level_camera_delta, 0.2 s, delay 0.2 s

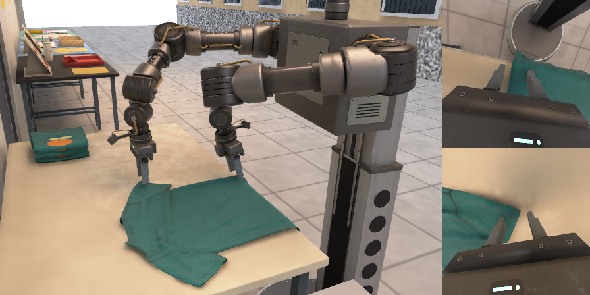R -245 550 1151, 0 100 0, -42 0 91, 46. L 56 549 1199, 25 96 12, 42 0 -91, 46. Base. Camera 583, 0 36 93, 100 -1 0

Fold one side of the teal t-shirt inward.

R500519500500500500500 L497518500 B500500500
